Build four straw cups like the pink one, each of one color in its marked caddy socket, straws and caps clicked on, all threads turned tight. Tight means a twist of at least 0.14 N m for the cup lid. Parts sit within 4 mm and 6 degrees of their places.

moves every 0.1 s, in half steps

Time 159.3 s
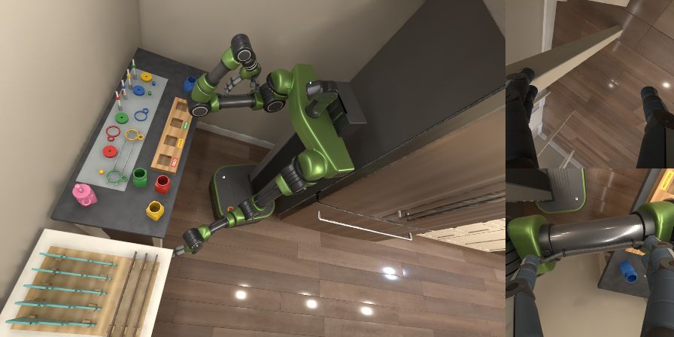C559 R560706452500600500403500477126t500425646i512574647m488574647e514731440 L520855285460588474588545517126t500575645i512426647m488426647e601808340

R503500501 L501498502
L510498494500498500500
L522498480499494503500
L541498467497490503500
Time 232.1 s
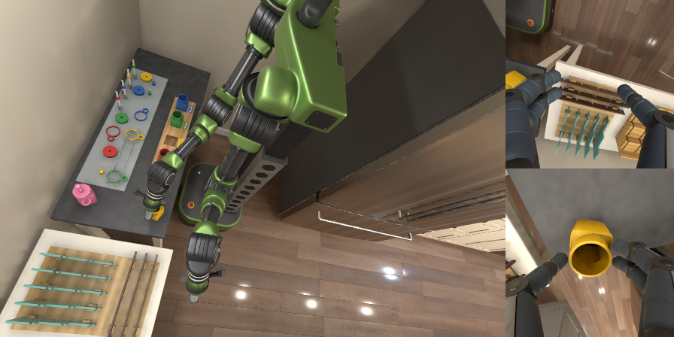C559 R482768322501600502528498596055t500464645i512536647m488536647e532701411 L522723253500600500507500400070t500544646i512457647m488457647e542720335

hold
hold
Rt500504500i500495500m500496500
Rt500505500m500495500
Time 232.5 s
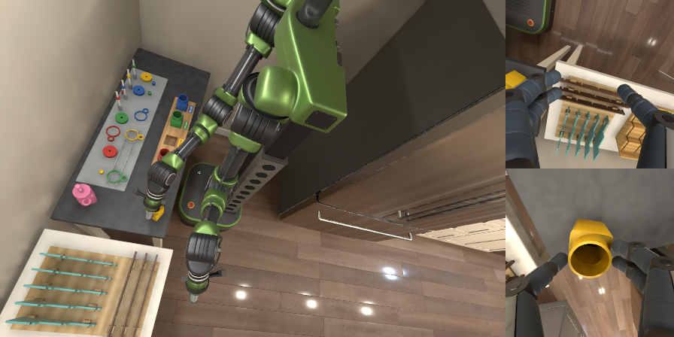C559 R483768322501600502528498596052t500465645i512534647m488534647e532701411 L523723253500600500507500400070t500544646i512457647m488457647e542720335

Ri500495500m500495500
Rt500505501i500495500m500495500
Ri500494500m500495500
Rt500499500i500499500m500495500
Rt500503499i500497499m500498499
Rt500507498i500495499m500497499
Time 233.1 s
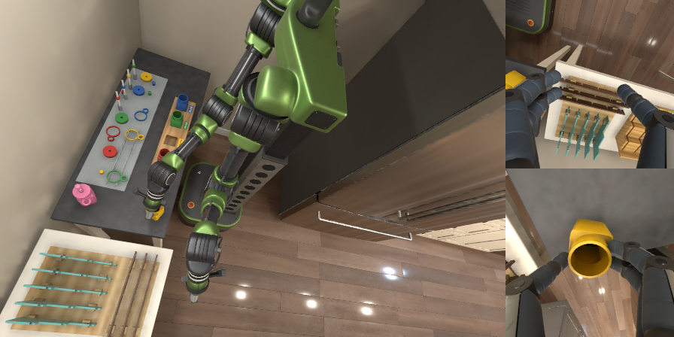C559 R483768322501600502528498596044t500468646i512529647m488529647e532701411 L523723253500600500507500400070t500544646i512457647m488457647e542720335

Rt500511497i500493498m500495498
Rm500494499
Rm500493499
Ri500492498
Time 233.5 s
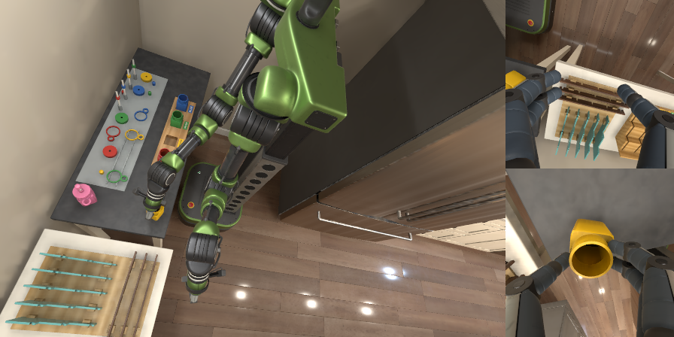C559 R483768322501600502528498596042t500470645i512530647m488529647e532701411 L523723253500600500507500400070t500544646i512457647m488457647e542720335

hold
hold
R501472504
R501442508
R502404521500498500500
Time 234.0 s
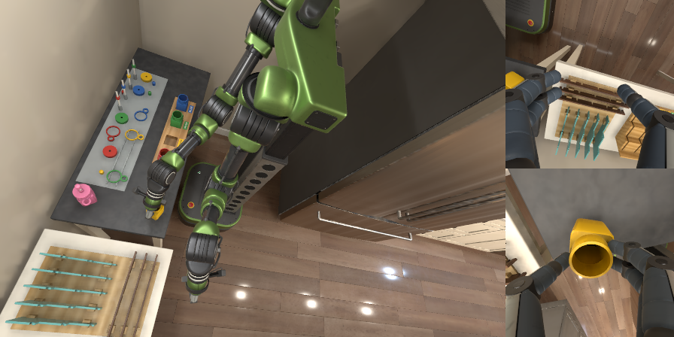C559 R482764322501600502528498596042t500470645i512530647m488529647e533701412 L522723253500600500507500400070t500544646i512457647m488457647e542720335

R505380541499496503500
R510376574500492504500
R513384604498488507500
R514408632498484507500
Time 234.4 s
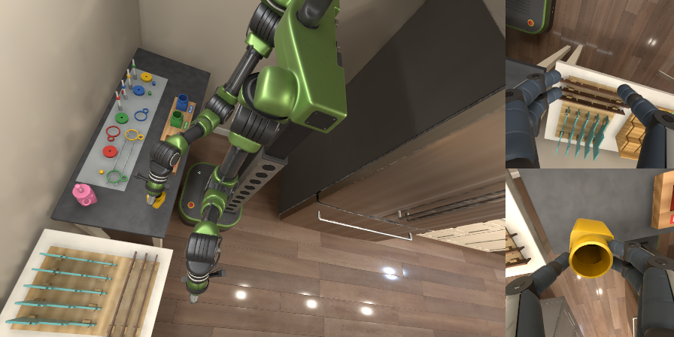C559 R483744333498600501524500597042t500470645i512530647m488529647e536708420 L523723253500600500507500400070t500544646i512457647m488457647e542720335

R513428647498484507500
R515452658498482507500
R517468661499482509500
R518482665497480510500
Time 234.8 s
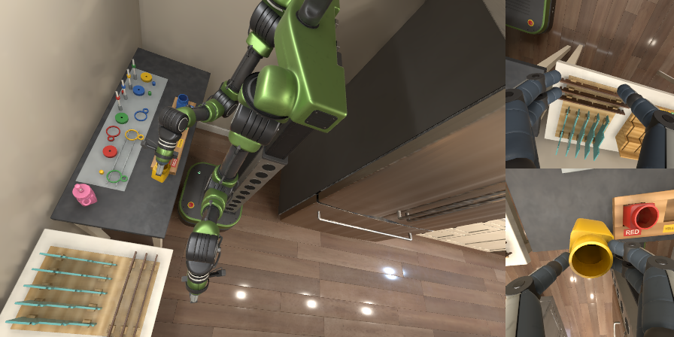C559 R485734356494600498515503599042t500470645i512530647m488529647e542716437 L523723253500600500507500400070t500544646i512457647m488457647e541720335

R519490667497480510500
R519500667497480508500
R518510665497482508500
R517528661497482508500
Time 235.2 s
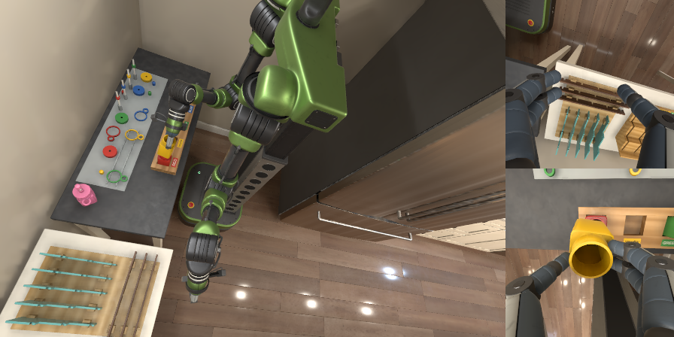C559 R488733389488599494502506600042t500470645i512530647m488529647e555722456 L523723253500600500507500400070t500544646i512457647m488457647e541720335

R516546655497482508500
R514572632497484508500
R512592605498488505500
R509594567500494504500
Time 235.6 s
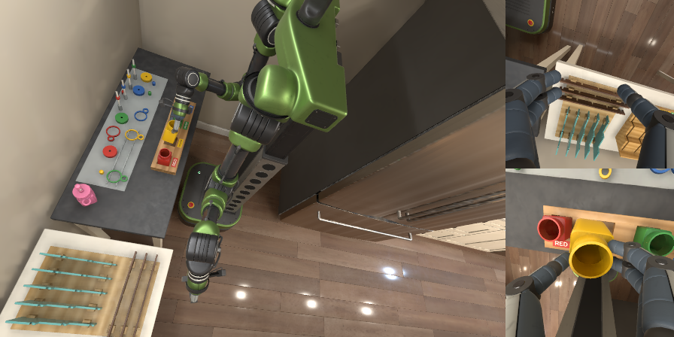C559 R490744413484598490492509599042t500470645i512530647m488529647e572722466 L523723253500600500507500400070t500544646i512457647m488457647e541720335

R506580536
R503550514
R502524506
hold
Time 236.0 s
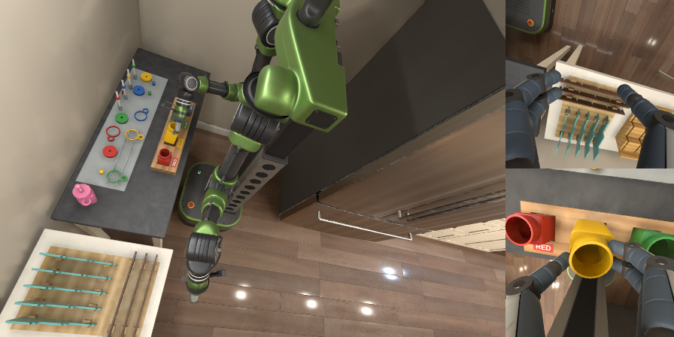C559 R491755417483598490491509599042t500470645i512530647m488529647e578721467 L523723253500600500507500400070t500544646i512457647m488457647e541720335

hold
hold
R503506501500498500500
R503516501
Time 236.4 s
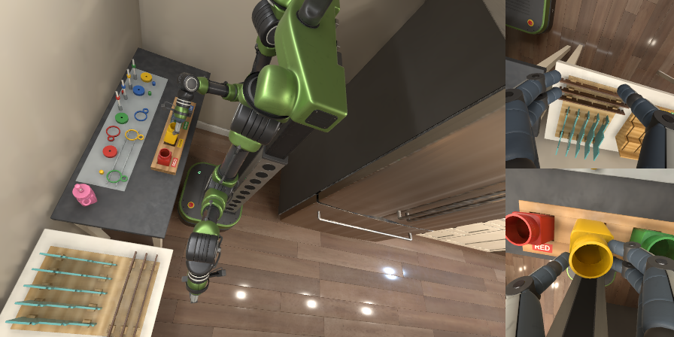C559 R491756417483598490490508599042t500470645i512530647m488529647e578721467 L523723253500600500507500400070t500544646i512457647m488457647e541720335

R500522500
R501520502
R506512504
R512506508
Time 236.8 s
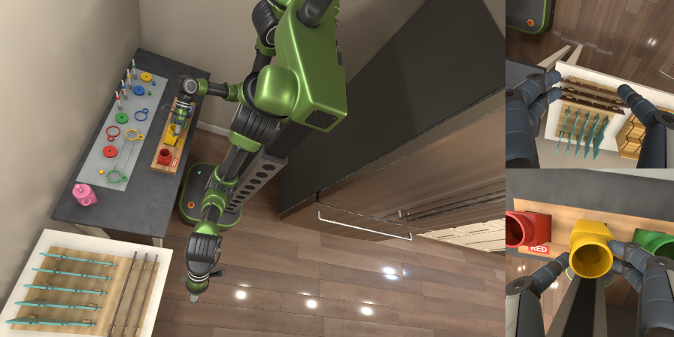C559 R491759417483598490490508599042t500470645i512530647m488529647e579721467 L523723253500600500507500400070t500544646i512457647m488457647e541720335

R514502509
R513502510501500497500
R506502504504500494500
R497504499507500491500
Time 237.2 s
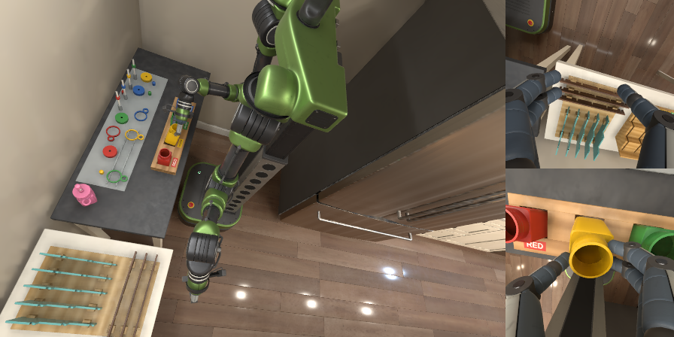C559 R492759418485599491490507599042t500470645i512530647m488529647e580720468 L523723253500600500507500400070t500544646i512457647m488457647e541720335

R489508494510500487500
R485512489513500484500
R482516488514500481500
R482516488513500484500
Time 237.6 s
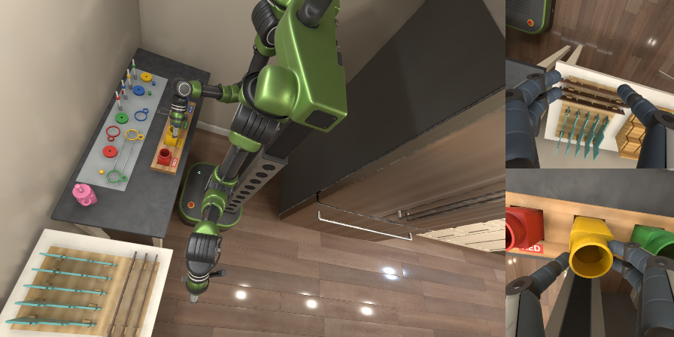C559 R490762417494600498490502600042t500470645i512529647m488529647e572722465 L523723253500600500507500400070t500544646i512457647m488457647e541720335

R488510492509500490500
hold
hold
hold
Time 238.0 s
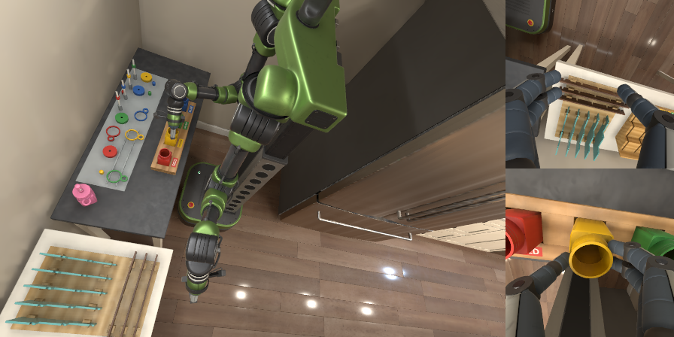C559 R489763415498600502490498600042t500470645i512530647m488529647e567722464 L522723253500600500507500400070t500544646i512457647m488457647e541720335

R497508499501500497500
R494518496502500495500
R494520496
R497516499
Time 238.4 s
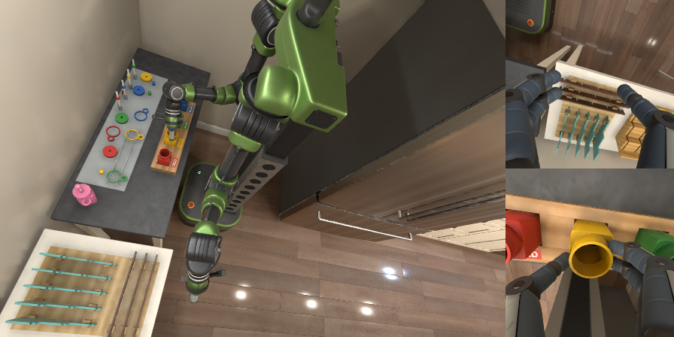C559 R488766415501600503490497599042t500470645i512530647m488529647e565722463 L522723253500600500507500400070t500544646i512457647m488457647e541720335

R500508500
hold
Rt500508499m500492498
hold
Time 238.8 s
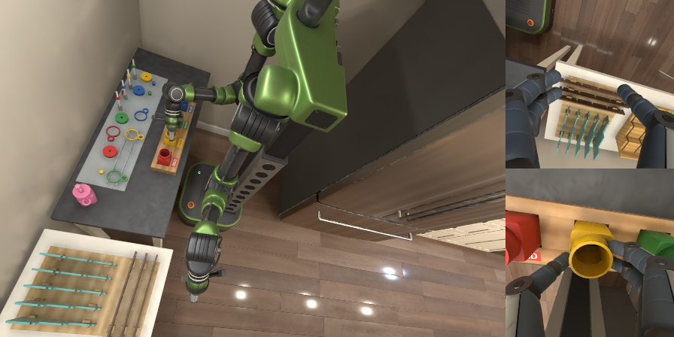C559 R487767415501600503490497599042t500470645i512529646m488529647e565722463 L523723253500600500507500400070t500544646i512457647m488457647e541720335

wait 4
R503502501
hold
hold
R503500501t500506499i500495499m500495499
Rt500502500i500498500m500498500
R503498501t500499500i500501500m500501500
R503494501t500498500i500502500m500502500
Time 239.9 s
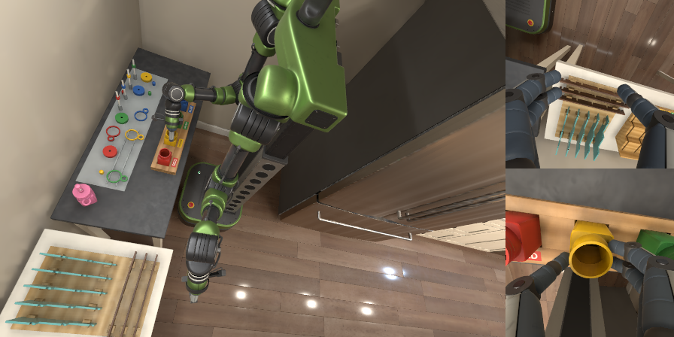C559 R487766415501600503490497599045t500469645i512531647m488530647e565722463 L523723253500600500507500400070t500544646i512457647m488457647e541720335

R503478501t500497500i500503500m500503500
R494460502t500496500i500504500m500504500
R458462504500506500500t500490500i500510500m500511500
R417478507500512500500
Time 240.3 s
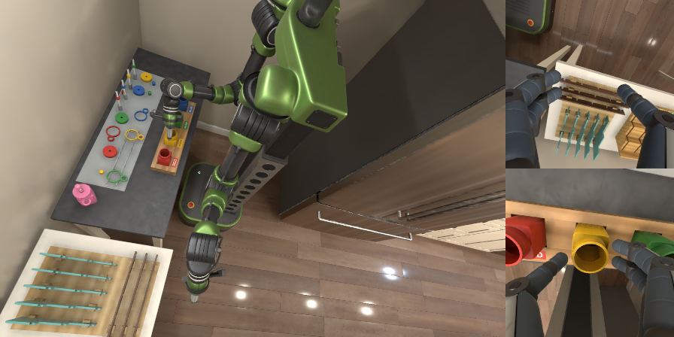C559 R484761415501600503492497600059t500462645i512537647m488537647e562722462 L523723253500600500507500400070t500544646i512457647m488457647e541720335

R381494509498518501500t500493500m500507500
R363500507498520501500
R357504507498520501500
R359514509499520503500
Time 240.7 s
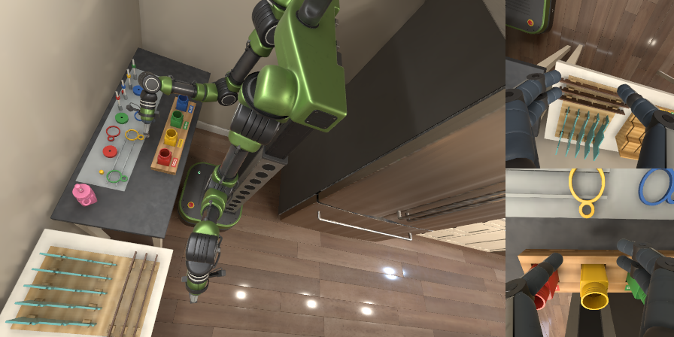C559 R459762416501600502504498600067t500457645i512541647m488542647e544720456 L522723253500600500507500400070t500544646i512457647m488457647e541720335

R376534508499518503500
R400554508499514503500
R435562504499508503500
R465560503
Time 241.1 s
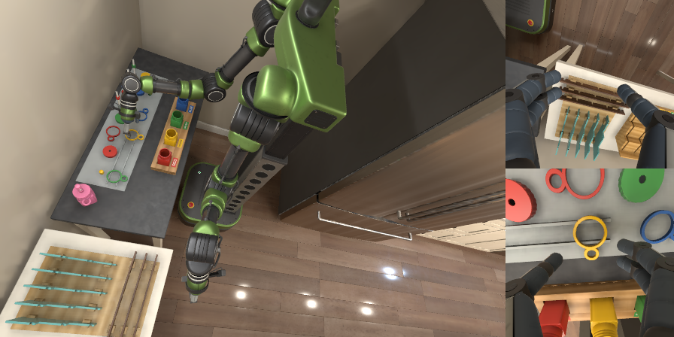C559 R443769416501600501511499599067t500457645i512541647m488542647e528715454 L522723253500600500507500400070t500544646i512457647m488457647e541720335

R488540503499502503500
R499518503
hold
hold
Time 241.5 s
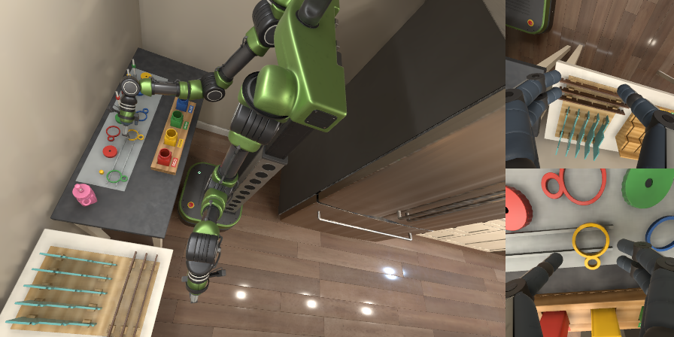C559 R441775417500600501512499599067t500457645i512542647m488542647e527714454 L523723253500600500507500400070t500544646i512457647m488457647e542720335

hold
R503518501
R503536503501502502500
R503552503
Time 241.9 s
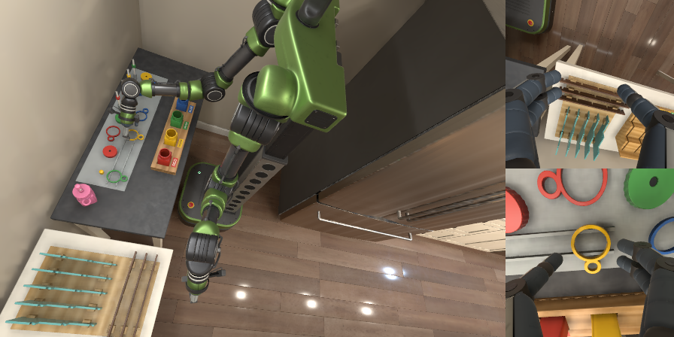C559 R441777417500600501513499599067t500457645i512541647m488542647e527714454 L523723253500600500507500400070t500544646i512457647m488457647e541720335

R503554503
R501546504500500500500
R501532504
R503518501
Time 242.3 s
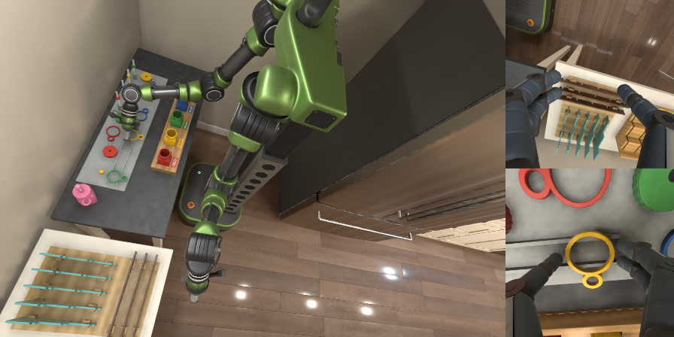C559 R441786417500600501513499599067t500457645i512542647m488542647e526714454 L522723253500600500507500400070t500544646i512457647m488457647e541720335

R503506501
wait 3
Rt500504500i500496500m500496500
Rt500505500i500495500m500495500
Rt500505500i500495500m500495500
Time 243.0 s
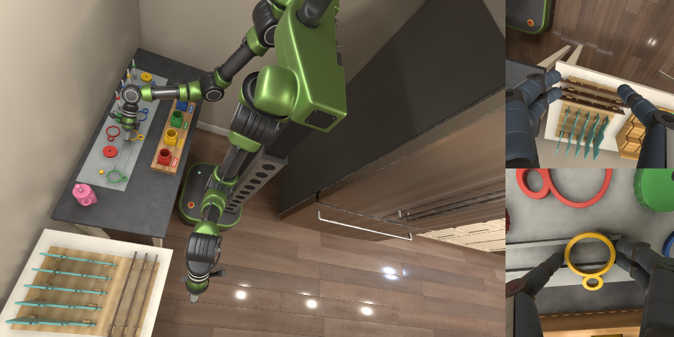C559 R441787417500600501513499599063t500460645i512540647m488541647e526714453 L523723253500600500507500400070t500544646i512457647m488457647e541720335

Rt500505500i500495500m500495500
Rt500505500i500495500m500495500
Rt500501500i500499500m500495500
Rt500499500m500495500
Rt500502500i500498500m500499500
Rt500507499i500496499m500497499
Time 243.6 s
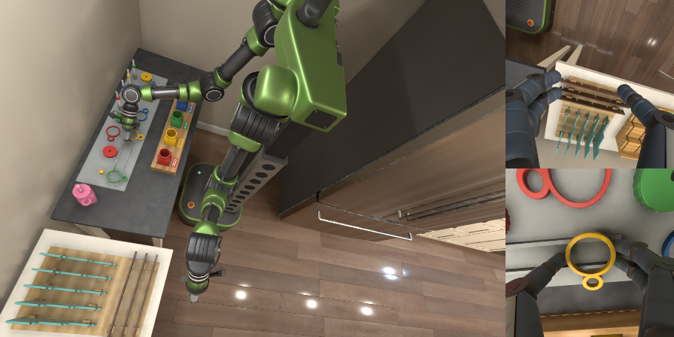C559 R441787417500600501513499599058t500463646i512538647m488537647e526714453 L523723253500600500507500400070t500544646i512457647m488457647e541720335

Rt500510498i500493499m500495499
Rt500510498i500492499m500493499
Rm500492499
Ri500491499
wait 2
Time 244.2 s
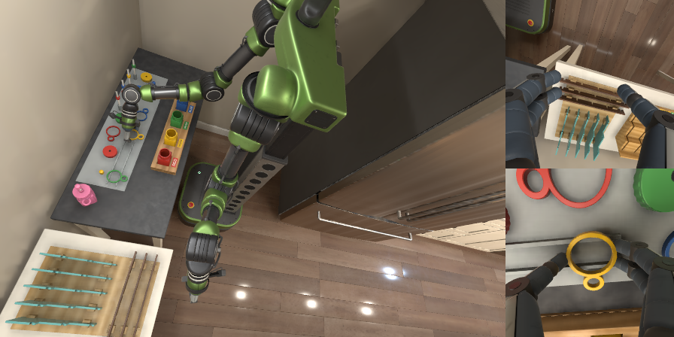C559 R441787417500600501513499599055t500465645i512537647m488537646e526714453 L523723253500600500507500400070t500544646i512457647m488457647e541720335

R503474501
R506444500
R519408499
R539386500
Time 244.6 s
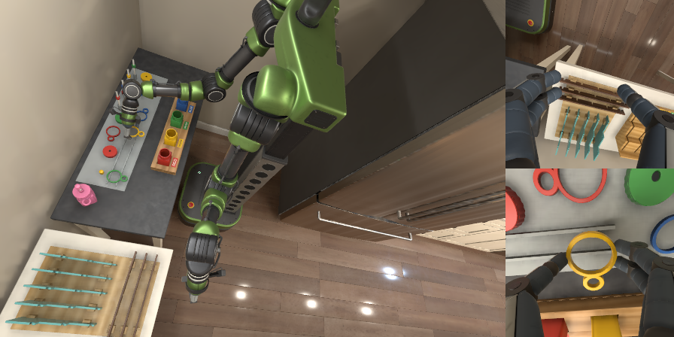C559 R443776417500600501513499599055t500465645i512537647m488537646e528715454 L522723253500600500507500400070t500544646i512457647m488457647e542720335

R571382500
R604392497502498499500
R634418496
R649442495
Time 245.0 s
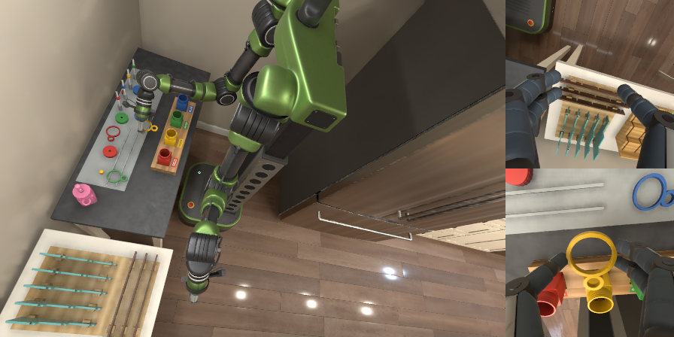C559 R461758416499600502512498599055t500465645i512537647m488537646e542719456 L523723253500600500507500400070t500544646i512457647m488457647e542720335

R652468493500498500500
R644486494
R614508495
R577524498
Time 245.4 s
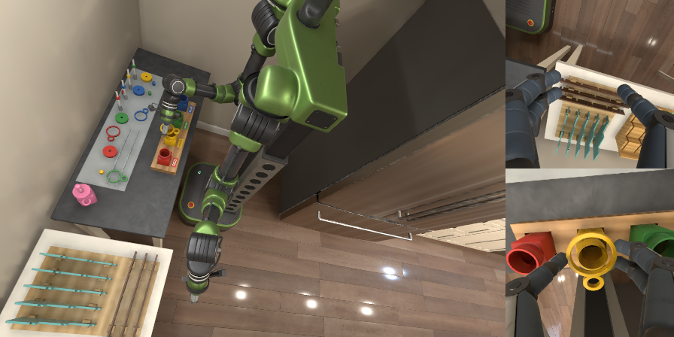C559 R483756415499600502512498599055t500465645i512537647m488537646e563722462 L523723253500600500507500400070t500544646i512457647m488457647e541720335

R540522499
hold
R505504502
hold
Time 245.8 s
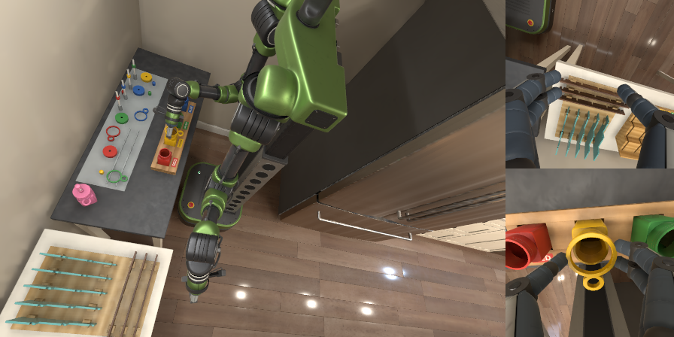C559 R487759414499600502512498599055t500465645i512537647m488537646e568722464 L522723253500600500507500400070t500544646i512457647m488457647e541720335

hold
R501512502
R499526503497498499500
R499536503
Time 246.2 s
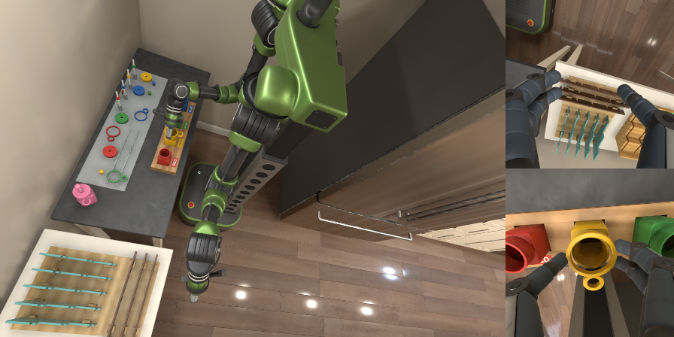C559 R487762415500600501511499599055t500465645i512537647m488537646e568722464 L523723253500600500507500400070t500544646i512457647m488457647e541720335

R499538503
R501532502498500501500
R503530503
hold
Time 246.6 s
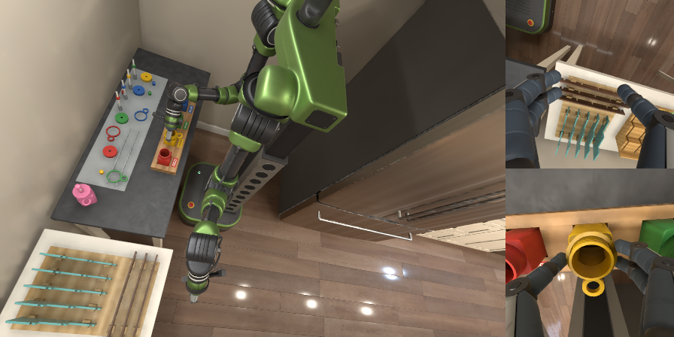C559 R487768415500600500511500599055t500465645i512537646m488537646e568722464 L523723253500600500507500400070t500544646i512457647m488457647e541720335

hold
hold
Rt500506499i500494499m500495499
Rt500502500i500498500m500498500
R501498502t500499500i500501500m500501500
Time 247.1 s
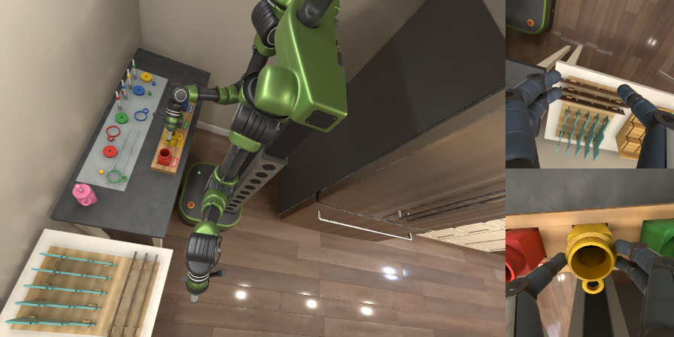C559 R487768415499600500511500599056t500464645i512537646m488537646e569722464 L523723253500600500507500400070t500544646i512457647m488457647e541720335

R501492502t500498500i500502500m500502500
R501472502t500497500i500503500m500504500
R496450501500502500500t500496500i500504500m500505500
R467442503500514500500t500495500m500503500
